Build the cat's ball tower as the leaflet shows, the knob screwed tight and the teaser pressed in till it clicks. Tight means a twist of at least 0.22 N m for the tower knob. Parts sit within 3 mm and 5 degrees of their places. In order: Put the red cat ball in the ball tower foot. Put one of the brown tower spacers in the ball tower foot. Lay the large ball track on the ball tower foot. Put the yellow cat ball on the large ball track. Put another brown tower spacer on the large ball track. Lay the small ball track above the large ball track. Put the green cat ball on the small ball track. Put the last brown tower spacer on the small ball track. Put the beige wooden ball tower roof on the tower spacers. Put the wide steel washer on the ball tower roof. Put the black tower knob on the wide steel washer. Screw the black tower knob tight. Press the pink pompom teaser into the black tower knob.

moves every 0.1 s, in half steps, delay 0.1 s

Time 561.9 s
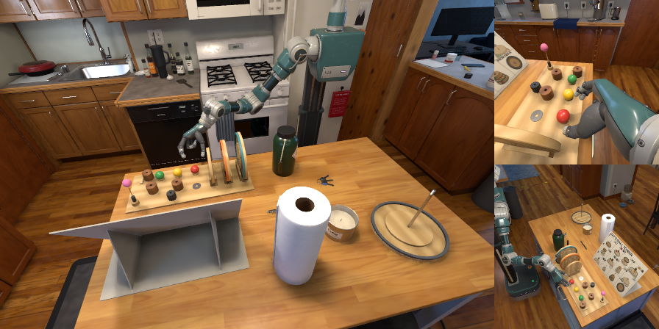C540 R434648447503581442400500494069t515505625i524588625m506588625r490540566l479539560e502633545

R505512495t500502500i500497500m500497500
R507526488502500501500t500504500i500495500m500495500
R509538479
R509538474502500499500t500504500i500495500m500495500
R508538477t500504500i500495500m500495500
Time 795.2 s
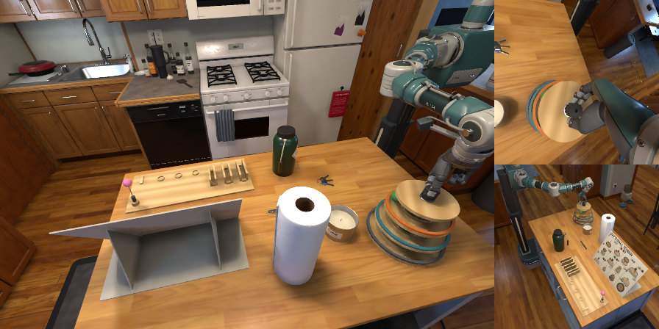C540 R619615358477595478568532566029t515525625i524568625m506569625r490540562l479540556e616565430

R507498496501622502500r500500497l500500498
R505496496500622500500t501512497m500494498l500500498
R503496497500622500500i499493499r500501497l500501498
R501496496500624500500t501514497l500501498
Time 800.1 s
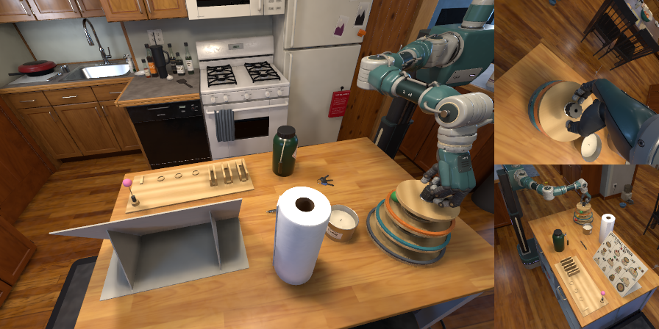C540 R619615357488594531534533412045t515517625i524576625m506576625r490540566l479539560e603564445

R508498508498376501500
R505500509498378499500
R503500512498378499500
R501500512498378501500
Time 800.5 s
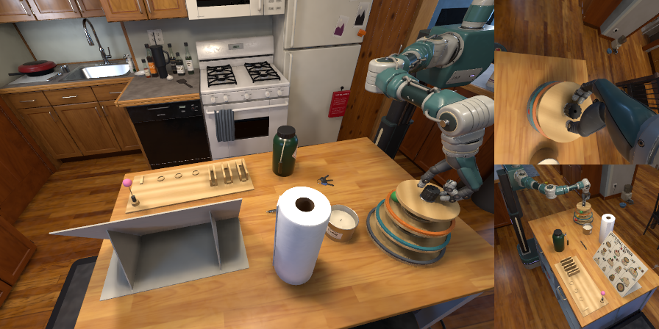C540 R619615357469595511589532469045t515517625i524576625m506576625r490540566l479539560e607565439

R503500512498376501500e535494461
R501500510500376500500
R498498509500378500500
R496500509499378502500
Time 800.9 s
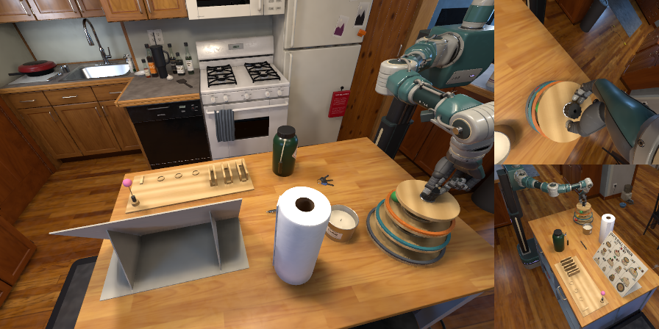C540 R619615358473595483582532548045t515517625i524576625m506576625r490540566l479539560e613564433

R494502510499382502500
R496502507500402500500
R497502505500428500500e506494492
R501500502500460500500
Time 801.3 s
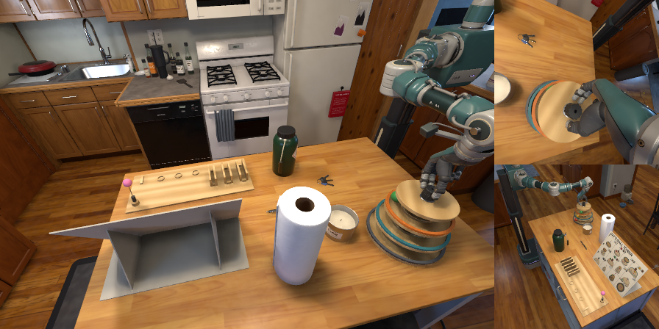C540 R619615358492595469527532591045t515517625i524576625m506576625r490540566l479539560e616564430

hold
hold
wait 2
Rt500504500i499497500m500497500
Rt500506500i499495500m500495500
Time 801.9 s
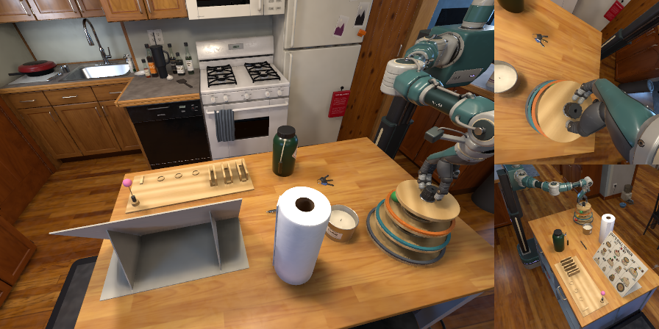C540 R619615358495595468517532593045t515517625i524576625m506576625r490540566l479539560e616563430

hold
Rt500505500i500495500m500495500
Rt500505500i500495500m500495500
Rt500500499i500495500m500495500
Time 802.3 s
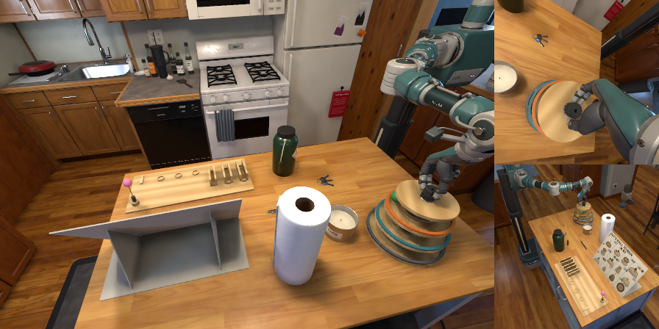C540 R619615358495595468517532593034t515522625i523571625m506571625r490540566l479539560e616563430

Rt500502499i500499500m500499500
R501500504498504501500t501508498i500498499m500498499r500500499l500500499
R503500503498524501500t501514497i500496498m500496498r500500497l500500497
R505498503500548500500t502517497i499494499m500494498l501500497
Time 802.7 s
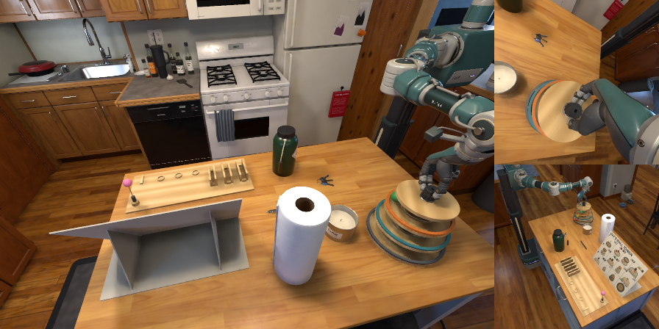C540 R619616358494595468519533593031t515523624i524569625m506569625r490540566l479539559e616563430

R507498502502580499500i499494499r500500497
R508498500500606500500t503515497r500500497l501501497
R508498500501620502500m500493498e490506509
R508498500500624500500r500500497e480500516
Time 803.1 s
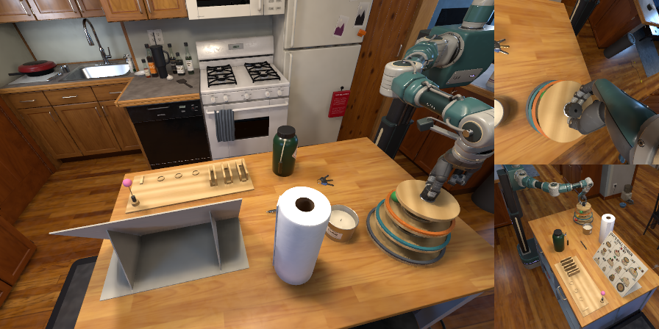C540 R619616358474595480575533558029t514525624i524568625m506569625r491540561l479540555e615565431

R506496498500622500500r500500497l500500498
R505496496500622500500
R503496497500622500500r499501497l500500498
R501496498500624500500
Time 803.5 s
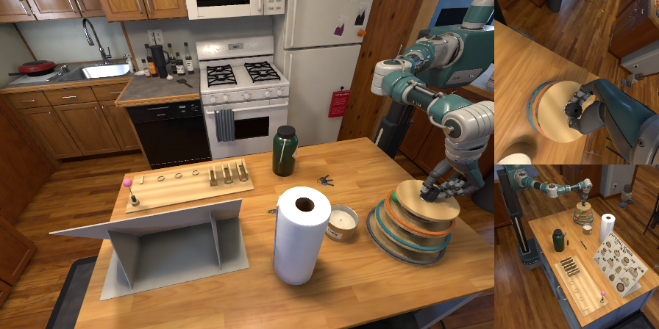C540 R619616357467594504594533491029t514524624i524568625m507569625r491540559l479540553e611565435

R501496498500624500500e470494535
R499496498501622502500r500501499l500501499
R498496501501622502500
R498496501501622502500
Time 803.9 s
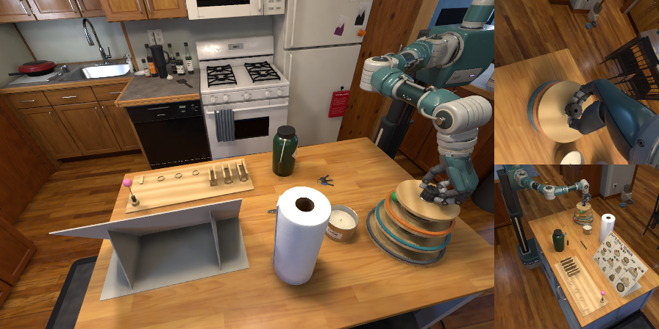C540 R619616357481594527554533423029t514525624i524568625m507569625r490541557l479540552e605565443

R497496503501622502500t504514497m499492497r500501499l500501499
R497498503501622502500e495494505
R497498505501622502500
R497498505502624501500
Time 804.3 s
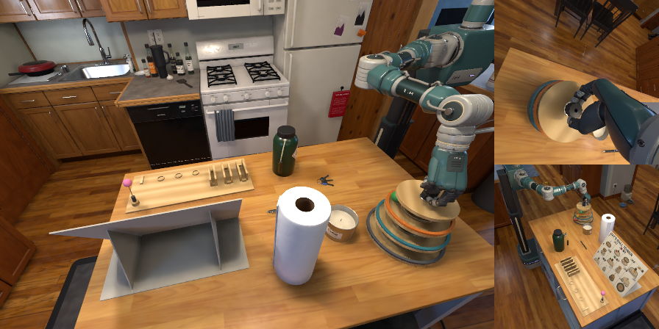C540 R618616357508595532476533409029t515525624i524569625m506569625r490542556l478542551e602564447

R498498507502624499500
R498498509502622499500e516496475
R498498509502622501500e520494469
R501498510504622501500e527498461
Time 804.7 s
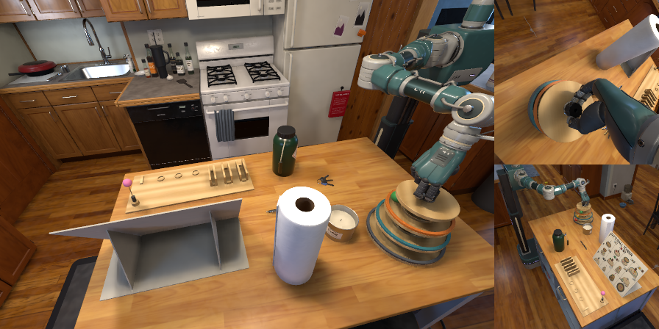C540 R618616358531594510411533468030t515525625i524569625m506569625r490542556l478542551e604563443

R503498510504622499500e529502463
R503498510504622499500e531502462
R505498511504624499500e533504462
R507498510502620499500e530508467
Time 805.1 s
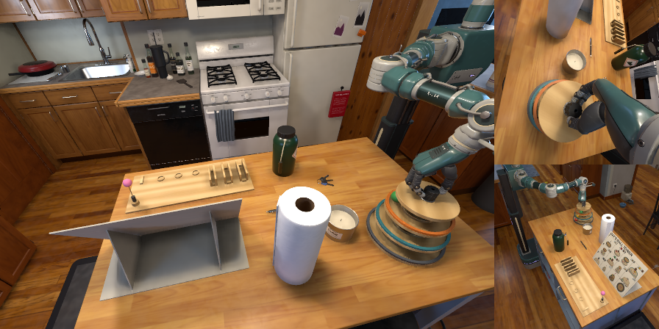C540 R618616358529594484418533547030t515525625i524569625m506569625r490542556l478542551e610563436

R507498509502598499500e524504475
R506498507502570499500t501514497m500493498r499501500
R504498505502538499500
hold
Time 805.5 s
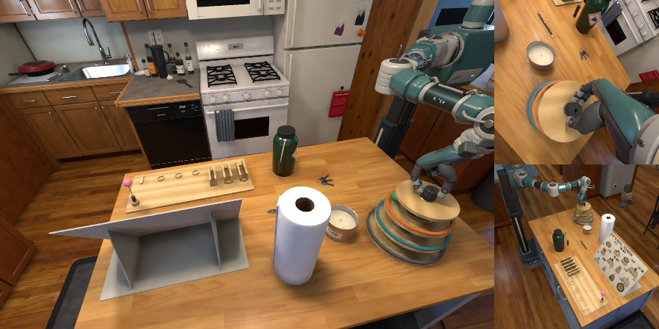C540 R619616358517595472452532582029t515525625i524568625m506569625r490542556l478542551e613564433

hold
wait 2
R501498504498502501500t501511498i499495499m500495499
Rt500504500i500498500m500498500
Rt500499500i500501500m500501500
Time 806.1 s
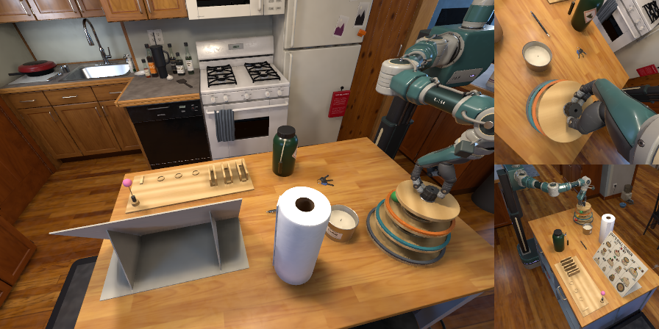C540 R619616358516595472454532583030t515524625i524568625m506569625r489543556l478542551e613564432

Rt500499500i500502500m500502500
Rt500499500i500502500m500503500
R503498503500496500500t501498500i500503500m500503500
R501498504500476500500t501494500i500506500m500506500r500499501l500499501
R501496502500450500500t501495499m500504500r500499504
